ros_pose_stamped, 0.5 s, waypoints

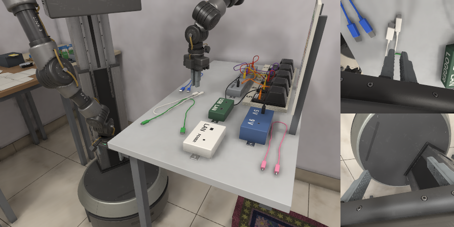R 130 -71 506, -20 6 -98, -76 -64 11, 110. L 332 308 867, 0 -2 -100, 99 12 0, 12. Base. Camera 1084 -253 1239, -76 43 -48, 51 86 -4
right_pose: {position: {x: 0.1300, y: -0.0707, z: 0.5058}, orientation: {x: 0.900, y: -0.424, z: -0.103, w: 0.013}}
right_gripper: {position: 0.1100}
left_pose: {position: {x: 0.3323, y: 0.3080, z: 0.8670}, orientation: {x: 0.665, y: 0.747, z: -0.004, w: 0.007}}
left_gripper: {position: 0.0119}
base: {forward: 0.0000, left: 0.0000, turn_left: 0.000}

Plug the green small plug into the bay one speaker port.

right_pose: {position: {x: 0.1301, y: -0.0707, z: 0.5058}, orientation: {x: 0.900, y: -0.424, z: -0.103, w: 0.013}}
left_pose: {position: {x: 0.3305, y: 0.3097, z: 0.8357}, orientation: {x: 0.670, y: 0.743, z: -0.004, w: 0.002}}
base: {forward: 0.0000, left: 0.0001, turn_left: 0.000}
